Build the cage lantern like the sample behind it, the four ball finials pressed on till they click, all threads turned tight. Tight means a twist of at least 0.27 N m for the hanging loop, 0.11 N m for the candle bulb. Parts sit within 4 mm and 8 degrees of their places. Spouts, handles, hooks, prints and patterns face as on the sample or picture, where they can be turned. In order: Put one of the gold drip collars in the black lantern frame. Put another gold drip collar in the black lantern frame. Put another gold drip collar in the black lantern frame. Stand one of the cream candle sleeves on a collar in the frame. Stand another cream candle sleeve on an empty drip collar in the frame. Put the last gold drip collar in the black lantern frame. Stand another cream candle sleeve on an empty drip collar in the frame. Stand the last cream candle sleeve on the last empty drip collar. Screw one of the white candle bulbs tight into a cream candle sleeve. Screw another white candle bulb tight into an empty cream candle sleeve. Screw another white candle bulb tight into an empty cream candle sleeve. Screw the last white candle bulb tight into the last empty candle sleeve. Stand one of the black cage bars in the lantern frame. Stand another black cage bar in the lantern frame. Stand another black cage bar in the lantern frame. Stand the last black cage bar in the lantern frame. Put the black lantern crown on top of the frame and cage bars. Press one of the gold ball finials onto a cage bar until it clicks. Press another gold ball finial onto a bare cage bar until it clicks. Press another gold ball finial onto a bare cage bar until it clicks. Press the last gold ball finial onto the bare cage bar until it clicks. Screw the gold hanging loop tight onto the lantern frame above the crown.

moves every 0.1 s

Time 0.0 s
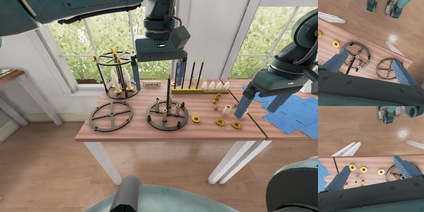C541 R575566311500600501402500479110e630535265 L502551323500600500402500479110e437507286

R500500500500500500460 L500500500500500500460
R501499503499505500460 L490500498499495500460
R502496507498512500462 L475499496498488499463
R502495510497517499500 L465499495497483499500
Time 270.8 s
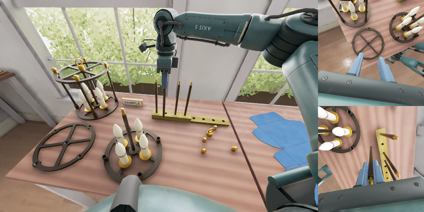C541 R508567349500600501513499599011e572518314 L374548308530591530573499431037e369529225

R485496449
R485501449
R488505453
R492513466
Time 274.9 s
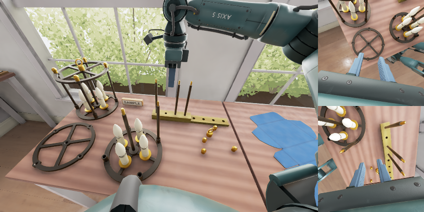C541 R516559346499600500512500599030e580516311 L374548308529591530573499431037e368529224

R525504549
R524507548501501499500
R518514536
R510520522
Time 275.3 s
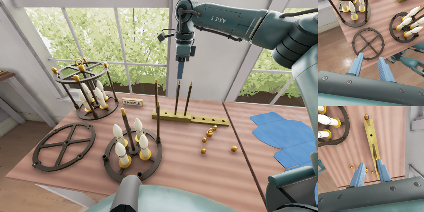C541 R525562363500600499513501599030e577519313 L374548308529591530573499431037e368529224

R504516510
hold
R500501500
hold
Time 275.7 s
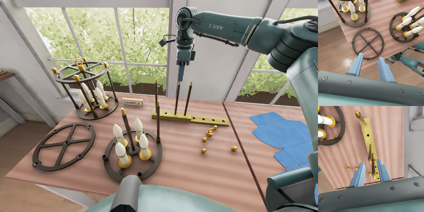C541 R527567367500600500513500599030e577521314 L374548308529591530573499431037e369529225

R500501500
R499510499
R498522498
R499530498
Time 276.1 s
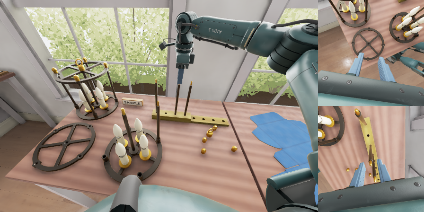C541 R526570367500600500513500599030e578523314 L374548309530591530573499431037e368529225

R500532499
R500530500
R500527500
R500516499
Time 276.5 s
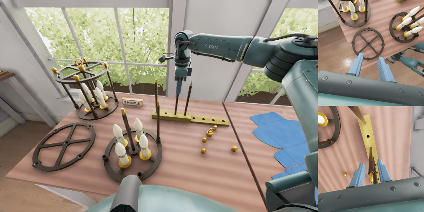C541 R526584367500600500513500599030e579529315 L374548308530591530573499431037e368529224

R500506499
hold
hold
R500500501500499500478
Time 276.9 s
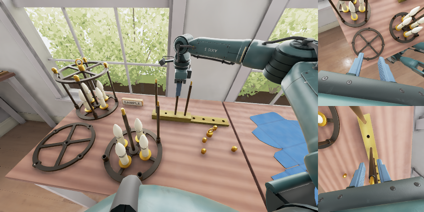C541 R526586367500600500513500599030e580530315 L374548308529591530573499431037e368529224

hold
hold
hold
hold
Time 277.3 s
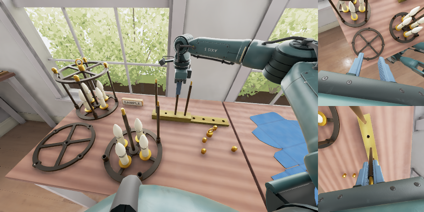C541 R526586367500600500512500599011e579530315 L374548308529591530573499431037e368529225

hold
R500500500500500500497
R500500500500500500497
R500500500500500500497
R500500500500500500504
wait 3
R500489500
R500478500
R499471500
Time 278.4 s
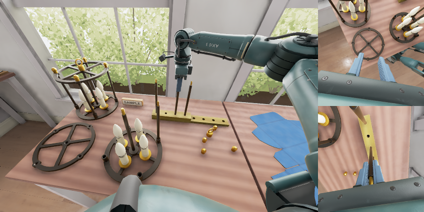C541 R526580367500600500512500599011e579528315 L374548308529591530573499431037e368529224

R497470499
R484471494e488483499
R469474488
R457481484
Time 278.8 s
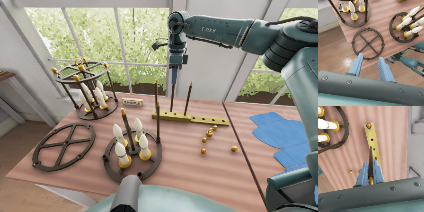C541 R517568363500600500512500599011e574522314 L374548309529591530573499431037e368529225

R453489483500501500500
R451494482
R450495481
R450496481501500500500
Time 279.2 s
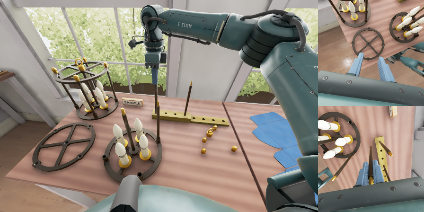C541 R496565356500600500513500599011e560519316 L374548308529591530573499431037e368529225

R450498481
R450500482
R450501481
R451504481
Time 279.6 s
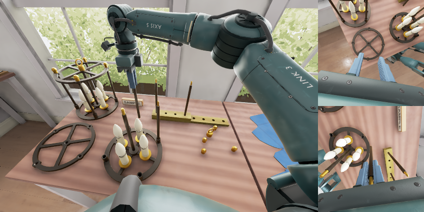C541 R475565348501600500513500599011e542519314 L374548308529591530573499431037e368529224

R454508482
R468515488
R482519494
R494513498
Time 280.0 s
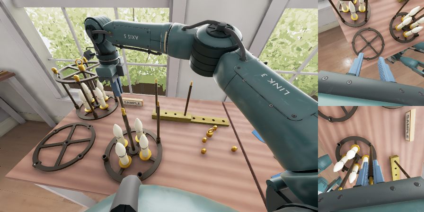C541 R462572343501600500513500599011e530522312 L374548308529591530573499431037e368529224

R499504499 L501500500
hold
R500500500
R500501500
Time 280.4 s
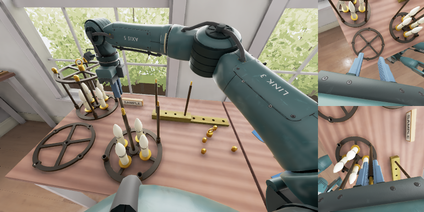C541 R462572343500600500513499599011e530523312 L374548308529591530573499431037e368529224

R501505499
R501508498499500500500
R501510499e502502501
R501510500e501501501
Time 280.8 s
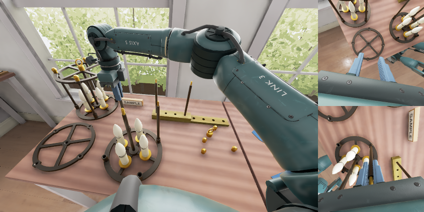C541 R463575343500600500513500599011e530524312 L374548308529591530573499431037e368529224

R500513500
R500517500
R500516500
R500512500
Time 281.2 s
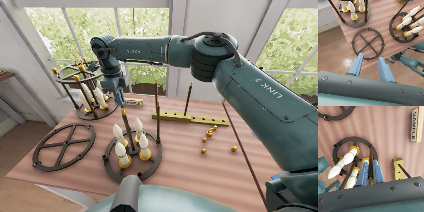C541 R463582343500600500513500599011e531526313 L374548308530591530573499431037e368529224

R500506499
hold
hold
R500500500
R500500500500500500519
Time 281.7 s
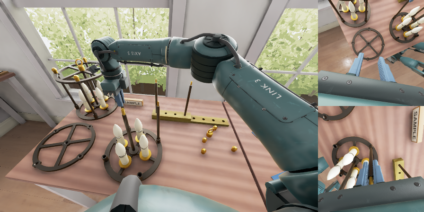C541 R463583343501600500513500599011e531527313 L374548308530591530573499431037e368529224

hold
hold
hold
hold
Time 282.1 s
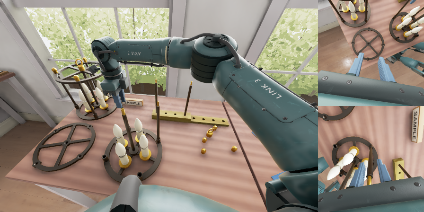C541 R463583343501600500513500599030e531527313 L374548308530591530573499431037e368529224

hold
R500497500
R500484500
R502470501
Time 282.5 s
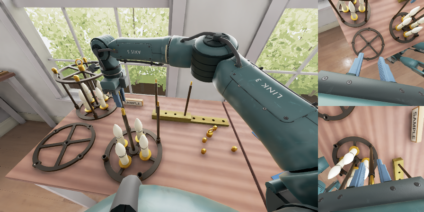C541 R463581343500600500513500599030e531526313 L374548308530591530573499431037e368529224

R514464505
R528465510499499500500
R538472519
R541479527500500500500
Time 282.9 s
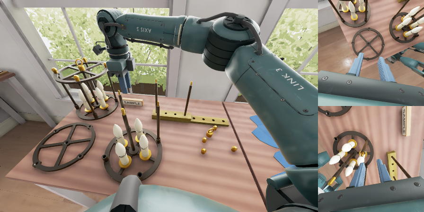C541 R473566347500600500512500599030e539519314 L374548308530591530573499431037e368529224

R539486534
R538490539
R539496540
R539501538
